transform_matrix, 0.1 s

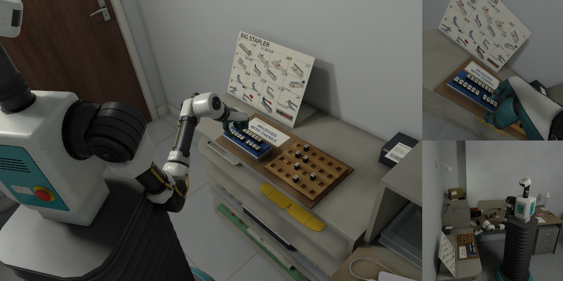R 483 -281 143, 0 0 -100, 81 -59 0, 18, tips 15 24 124, 15 69 126, 6 43 71, -10 40 65, -22 40 58. Base. Camera -411 -565 965, 68 30 -67, 26 -95 -15
matrix: 0.592 0.806 0.004 0.483 0.806 -0.592 0.001 -0.281 0.003 0.003 -1.000 0.143; gripper: 0.018; thumb: 0.015 0.024 0.124; index: 0.015 0.069 0.126; middle: 0.006 0.043 0.071; ring: -0.010 0.040 0.065; little: -0.022 0.040 0.058
base: 0.000 0.000 0.000

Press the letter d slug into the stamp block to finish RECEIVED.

matrix: 0.585 0.811 -0.002 0.456 0.811 -0.585 -0.004 -0.287 -0.004 0.000 -1.000 0.151; gripper: 0.017; index: 0.015 0.070 0.125; middle: 0.006 0.043 0.073
